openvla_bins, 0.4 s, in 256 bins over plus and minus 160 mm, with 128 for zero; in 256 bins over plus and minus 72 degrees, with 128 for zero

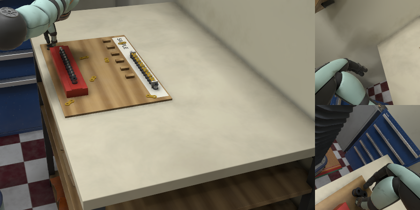R -331 -195 1349, -3 84 53, -61 -44 66, 12, tips 12 22 105, 13 57 106, 5 37 62. L -425 -565 1331, -4 84 53, -73 34 -60, 81, tips 13 10 103, 18 -89 104, 3 -90 105. Camera 1426, 4 -84 -54

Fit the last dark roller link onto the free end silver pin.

128 132 130 128 128 128 0 128 133 128 129 122 128 128 128 128 128 128 128 128 128 128 255 128 128 128 128 128 128 128 128 128
